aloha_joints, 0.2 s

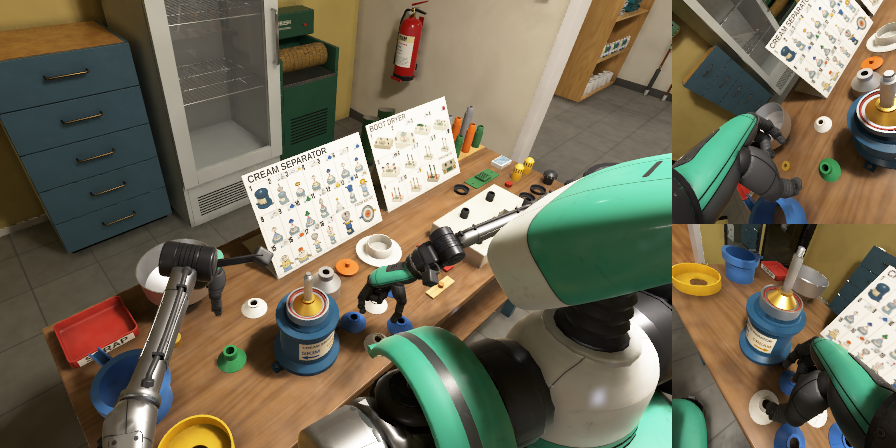R joints 106 34 -113 118 69 -33 50, 407 64 852, -21 17 -96, 65 76 0, 37, tips 15 11 124, 15 82 125, 6 43 74, -10 40 66, -21 39 59. L joints 79 102 -64 122 87 -56 15, 460 393 980, 0 0 -100, -99 14 0, 36, tips 15 -11 125, 15 -82 125, 6 -43 74, -10 -40 66, -22 -39 60. Torso joints 217. Camera -80 401 1586, 70 -31 -64, -36 -93 6
[1.380, 1.784, -1.122, 2.128, 1.526, -0.981, 0.268, 0.38, 0.015, -0.011, 0.125, 0.015, -0.082, 0.125, 0.006, -0.043, 0.074, -0.010, -0.040, 0.066, -0.022, -0.039, 0.060, 1.847, 0.591, -1.972, 2.051, 1.204, -0.570, 0.869, 0.38, 0.015, 0.011, 0.124, 0.015, 0.082, 0.125, 0.006, 0.043, 0.074, -0.010, 0.040, 0.066, -0.021, 0.039, 0.059, 0.217]

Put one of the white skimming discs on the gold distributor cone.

[1.379, 1.782, -1.123, 2.125, 1.526, -0.980, 0.267, 0.38, 0.015, -0.011, 0.124, 0.015, -0.082, 0.125, 0.006, -0.043, 0.074, -0.010, -0.040, 0.066, -0.021, -0.039, 0.060, 1.754, 0.612, -2.009, 2.036, 1.055, -0.530, 0.906, 0.38, 0.015, 0.011, 0.124, 0.015, 0.082, 0.125, 0.007, 0.044, 0.074, -0.010, 0.041, 0.067, -0.021, 0.039, 0.059, 0.217]
